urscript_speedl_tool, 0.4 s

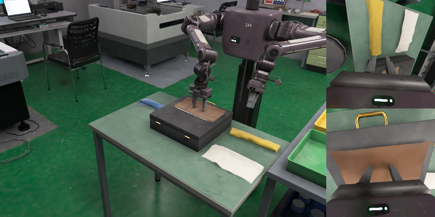R 197 693 1269, 0 100 0, 74 0 -68, 49. L 437 635 1192, -29 91 -31, -61 -42 -67, 26. Base. Camera 797, 1 48 88, 100 -1 0

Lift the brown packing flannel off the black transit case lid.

speedl(in_tool([0.000, -0.001, 0.001, 0.00, 0.00, 0.00]), a=5) # right
rq_move(151) # right
speedl(in_tool([0.000, 0.000, 0.000, 0.00, 0.00, 0.00]), a=5) # left
rq_move(195) # left
set_base([0.000, 0.000, 0.000])
